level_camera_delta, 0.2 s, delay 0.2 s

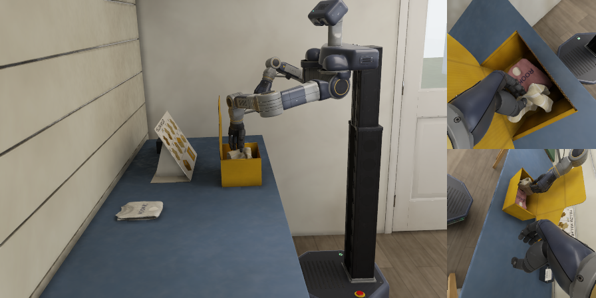R 190 456 2297, -17 95 26, -39 18 -90, 45, tips 15 17 124, 21 76 126, 4 77 125, -13 77 121, -27 79 109. L 56 578 1909, 0 91 -41, -2 -41 -91, 0, tips 15 -42 121, 21 -57 125, 4 -58 124, -13 -55 122, -28 -57 109. Base. Camera 728, -1 29 96, 100 4 0

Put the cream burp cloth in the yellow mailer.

R500500500t500500500m500500500r500500500l500500500 L500521532492500501499t501491497i499507498m500503500r500501500l500501500
